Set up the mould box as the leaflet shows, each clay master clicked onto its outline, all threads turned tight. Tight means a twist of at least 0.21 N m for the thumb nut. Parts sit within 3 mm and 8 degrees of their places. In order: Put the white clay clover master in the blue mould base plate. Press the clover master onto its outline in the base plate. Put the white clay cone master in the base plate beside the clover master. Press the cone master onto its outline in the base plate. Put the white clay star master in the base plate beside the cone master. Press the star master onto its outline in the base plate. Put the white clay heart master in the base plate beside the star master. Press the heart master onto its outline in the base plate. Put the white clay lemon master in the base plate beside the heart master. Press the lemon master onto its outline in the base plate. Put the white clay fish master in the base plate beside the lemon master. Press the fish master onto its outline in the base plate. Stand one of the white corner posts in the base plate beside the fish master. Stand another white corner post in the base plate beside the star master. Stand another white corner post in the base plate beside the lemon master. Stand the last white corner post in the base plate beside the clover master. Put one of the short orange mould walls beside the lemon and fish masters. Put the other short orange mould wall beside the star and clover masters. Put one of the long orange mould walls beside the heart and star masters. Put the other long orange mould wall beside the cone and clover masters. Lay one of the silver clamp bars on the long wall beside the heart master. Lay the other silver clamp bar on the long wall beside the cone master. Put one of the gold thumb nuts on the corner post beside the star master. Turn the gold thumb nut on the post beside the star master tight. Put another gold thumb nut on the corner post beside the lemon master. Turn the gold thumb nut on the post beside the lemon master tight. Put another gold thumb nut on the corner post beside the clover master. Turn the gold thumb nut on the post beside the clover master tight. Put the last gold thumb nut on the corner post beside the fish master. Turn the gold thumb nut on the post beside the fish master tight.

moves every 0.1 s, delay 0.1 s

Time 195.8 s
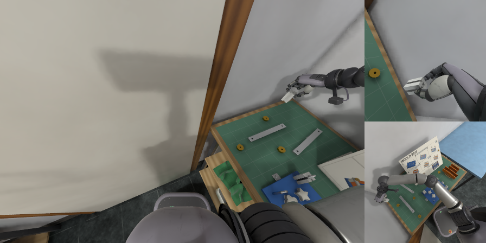C554 R618588351508597522436488576010t513524604i512556605m506537555r492534549e606558257 E500554

R433498462500458500500
R433499462500458500500
R433499461500458500500m500501499r499501499
R433499461500458501500
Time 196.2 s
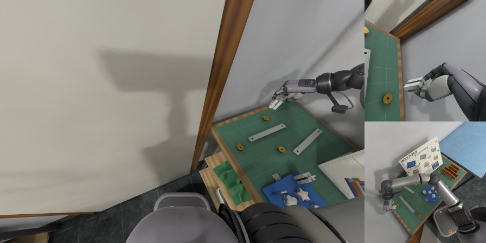C554 R594588338497597524407488536011t513524604i512556605m506537553r492535547e609563250 E500554

R433500461499458501500
R433500462499457501500
R433500463499458500500
R433500463499458500500e496492513
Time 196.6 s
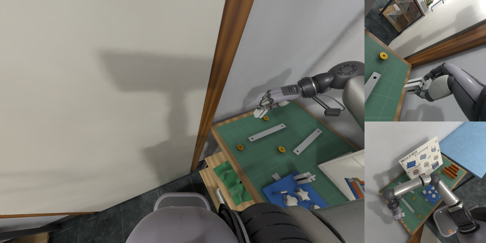C554 R574587326487597520401488492011t513524604i512556605m506538552r491536546e609562250 E500554

R433500462499458501500e495491515
R434500463499459501500
R439500466499462501500
R446500470500466501500
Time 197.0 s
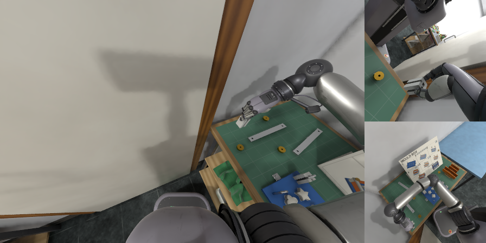C554 R556587315481597513412488455011t513524604i512556605m506538552r491536546e608560254 E500554

R458500476500474500500
R470499483500481500500
R482499490
hold
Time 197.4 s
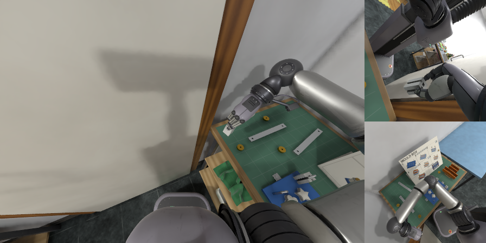C554 R543587307478597507429488431011t513524604i512556605m506538552r491536546e604554261 E500554

R496500498499498501500
hold
hold
R499499499500500500500
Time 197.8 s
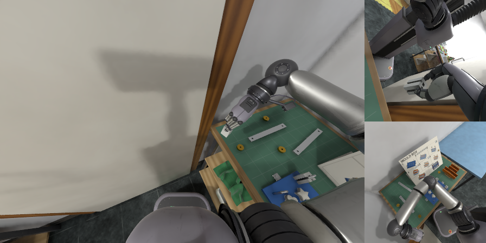C554 R542587307477597505430487430011t513524604i512556605m506538552r491536546e604554261 E500554

hold
hold
R499499500
R499495500e500496501
R499487500e500488501
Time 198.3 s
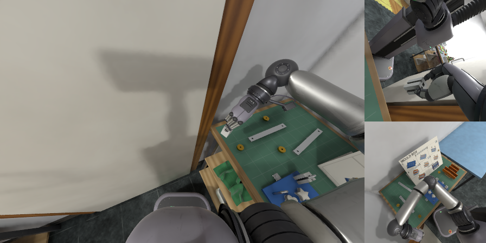C554 R542587307477597506430487430011t513524604i512556605m506538552r491536546e604554261 E500554

R499477500e500478500
R499469500e500472500
R499464500e499469500
R499467500e500471500
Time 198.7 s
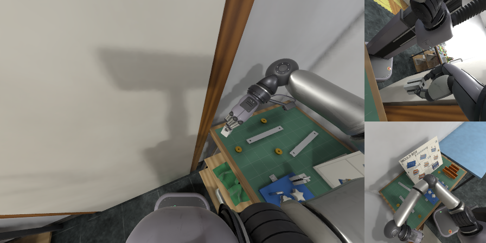C554 R542587307477597506430487430011t513524604i512556605m506538552r491536546e604555261 E500554

R499470499e500471500
R499475499e501472500
R499482499e500477500
Re500487500
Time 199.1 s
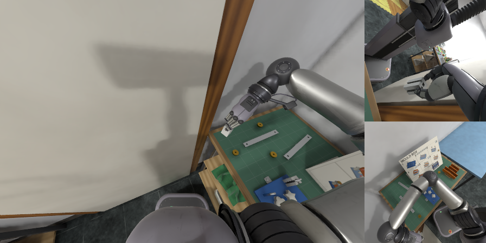C554 R542587307477597506430487430011t513524604i512556605m506538552r491536546e604554261 E500554

hold
R499498500
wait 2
B499500499
B494499488
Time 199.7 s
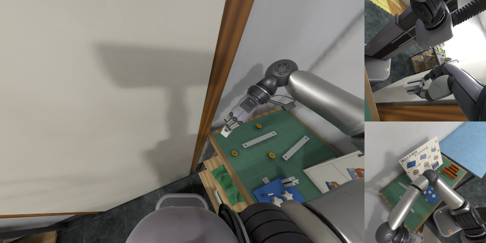C554 R542587307477597506430487430011t513524604i512556605m506538552r491536546e604554261 E500554

B486498471
B478498454
B474497446
B475497447
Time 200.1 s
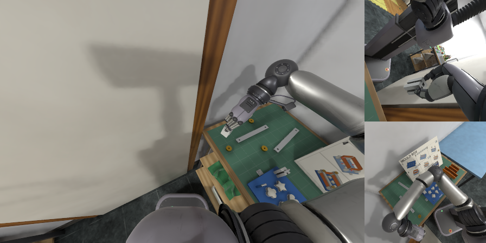C554 R542587307477597505430487430011t513524604i512556605m506538552r491536546e605554257 E500554

B481498459
B490499477
B495498487
B494494480
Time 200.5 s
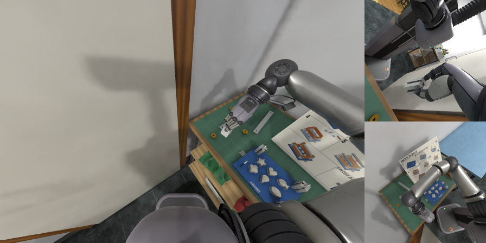C554 R542587307477597506430488430011t513524604i512556605m506538552r491536546e604554261 E500554

B488489463
B482485449
B480484445
B483486451
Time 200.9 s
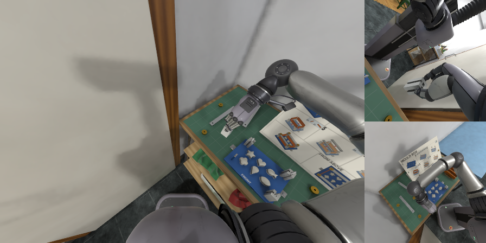C554 R542587307477597505430487430011t513524604i512556605m506538552r491536546e606554257 E500554

B489491466
hold
hold
hold
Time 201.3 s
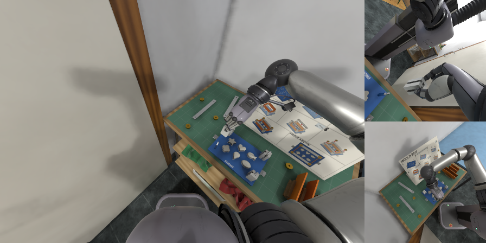C554 R541587307477597506430487430011t513524604i512556605m506538552r491536546e603554262 E500554

hold
hold
hold
hold
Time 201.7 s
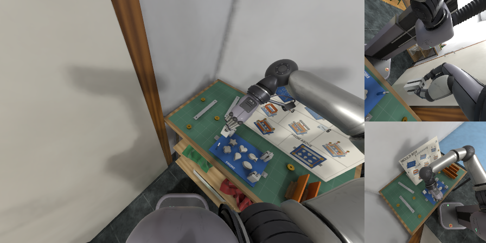C554 R542587307477597506430487430011t513524604i512556605m506538552r491536546e604554261 E500554

R499500500
R500506500500498499500
R501514501501496498500
R500529501
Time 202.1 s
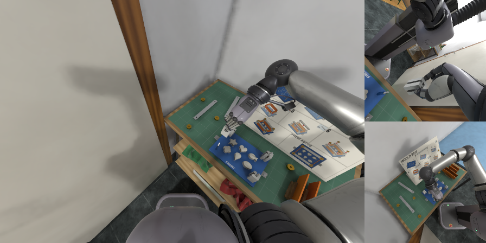C554 R542588307477597505431488429011t513524604i512556605m506538552r491536546e604554261 E500554

R500542501501498498500
R500545500
R500541499
R499530499
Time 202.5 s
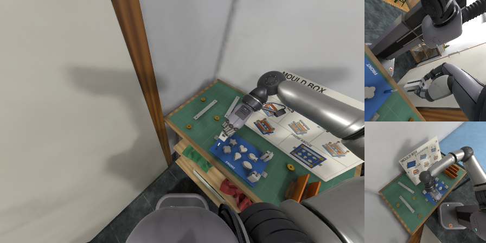C554 R542600307479598506432489427011t513524604i512556605m506538552r491536546e604557262 E500554

R499520499
R499511499
R499506500
R499503500
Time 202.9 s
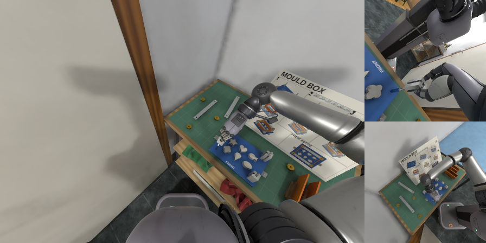C554 R542607307479598506432490427011t513524604i512556605m506538552r491536546e604558262 E500554

hold
hold
R499500500
hold
hold
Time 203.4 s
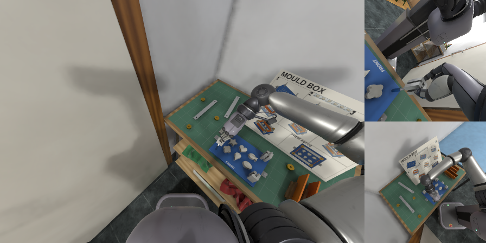C554 R542608307479598506432490427011t513524604i512556605m506538552r491536546e604558263 E500554

hold
hold
R499500499
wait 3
R499501500
R498503501
R498507501
R498511501
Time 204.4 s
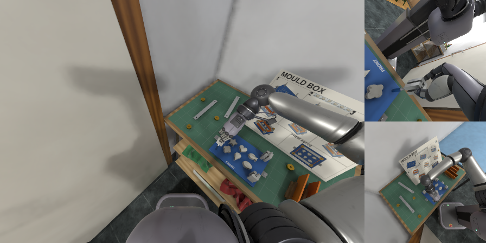C554 R542609307479598506432490427011t513524604i512556605m506538552r491536546e604558263 E500554

R498517500
R499523500
R499527499
R499529500
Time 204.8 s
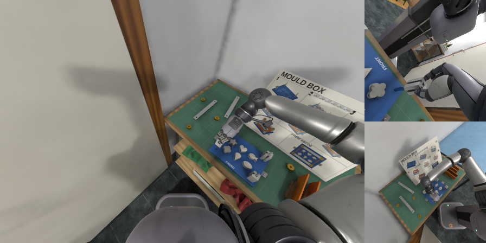C554 R542614308479598506432490427011t513524604i512556605m506538552r491536546e604560264 E500554

R498530499
R498529500500500500500
R498524499
R498518499
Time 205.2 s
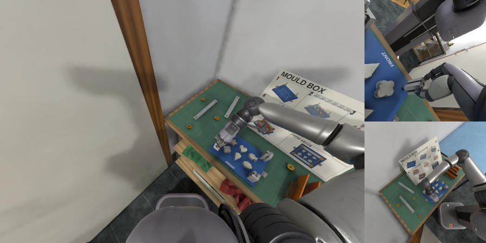C554 R542624308479598506432490427011t513523604i512556605m506538552r491536546e603561266 E500554

R498511499
hold
hold
hold
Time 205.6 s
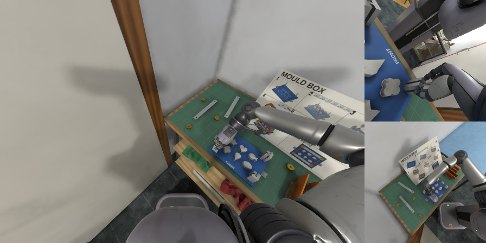C554 R541627308479598506432490427011t513523605i512555605m506538552r491536546e603562267 E500554

Rt502513496i502488496
Rt501504499i501496499
Rt500499500i500501500
Rt500498500i500503500
Rt500498500i500504500
Rt500497500i500504500
Rt500493499i500506500m500500502r500499504
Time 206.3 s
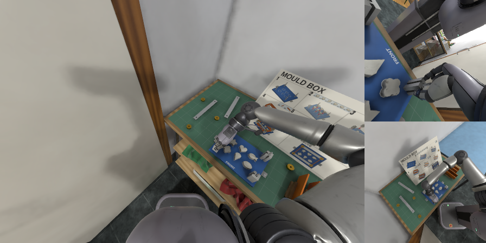C554 R541627307479598506432489427016t513519605i513558605m506538552r491536546e603562267 E500554

Rt500493499i500505500m500499508
Rt500496500m499497509r501499504
Rm499500509r501499505
Rm499500508
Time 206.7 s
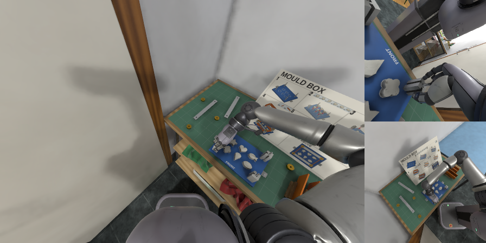C554 R541627308479598506432489427024t513513604i513564605m505536556r491535551e603562267 E500554

R499502500m500501508r500499504
R499500500m500501509
R499494500m500502509
R499485500m500502510
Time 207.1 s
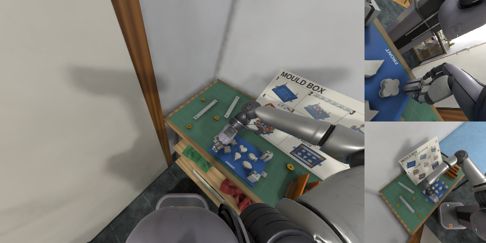C554 R542626308478597506432489427023t513514605i513564605m505535560r492534555e603562267 E500554

R498474499499500497500m500503508
R498465500498500493500m500501503
R497467500496501488500m500499498
R497474500495501484500m500499496
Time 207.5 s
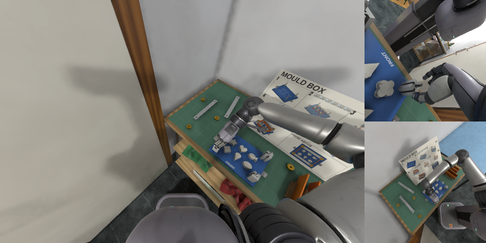C554 R541619308482598505432491427025t513514605i513564605m505538569r492534555e603558267 E500554

R497483500496501485500m500499496e491486511
R498489500497500488500
R498494500498500492500m500500498
Rm500500498
